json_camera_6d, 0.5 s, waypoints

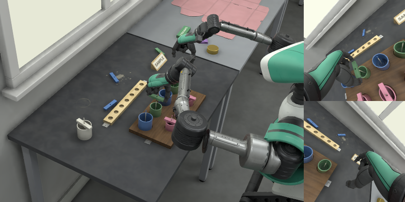R 138 -192 1870, -7 77 64, -89 -34 31, 48, tips 15 4 125, 15 90 126, 6 44 74, -10 40 66, -22 39 59. L 21 -20 1700, -8 75 65, 88 36 -31, 41, tips 15 -9 125, 15 -85 126, 7 -45 66, -10 -42 58, -22 -41 53. Base. Camera 1191, 7 -76 -65
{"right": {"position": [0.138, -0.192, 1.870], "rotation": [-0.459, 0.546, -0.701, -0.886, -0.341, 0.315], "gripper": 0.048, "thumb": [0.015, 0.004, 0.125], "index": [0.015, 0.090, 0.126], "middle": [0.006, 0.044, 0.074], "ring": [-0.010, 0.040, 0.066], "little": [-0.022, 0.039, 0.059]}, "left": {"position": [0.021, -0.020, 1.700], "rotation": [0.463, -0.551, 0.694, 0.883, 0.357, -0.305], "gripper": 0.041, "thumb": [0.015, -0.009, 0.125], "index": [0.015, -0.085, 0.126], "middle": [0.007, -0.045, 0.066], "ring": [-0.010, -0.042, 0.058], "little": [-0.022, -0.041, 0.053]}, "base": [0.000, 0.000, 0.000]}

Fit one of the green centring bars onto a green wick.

{"right": {"position": [0.138, -0.192, 1.870], "rotation": [-0.459, 0.546, -0.701, -0.886, -0.341, 0.315], "gripper": 0.048, "thumb": [0.015, 0.004, 0.125], "index": [0.015, 0.090, 0.126], "middle": [0.006, 0.044, 0.074], "ring": [-0.010, 0.040, 0.066], "little": [-0.022, 0.040, 0.058]}, "left": {"position": [0.018, 0.011, 1.726], "rotation": [0.463, -0.552, 0.694, 0.883, 0.358, -0.304], "gripper": 0.026, "thumb": [0.015, -0.015, 0.125], "index": [0.015, -0.080, 0.126], "middle": [0.007, -0.045, 0.066], "ring": [-0.010, -0.042, 0.058], "little": [-0.022, -0.041, 0.053]}, "base": [0.000, 0.000, 0.000]}
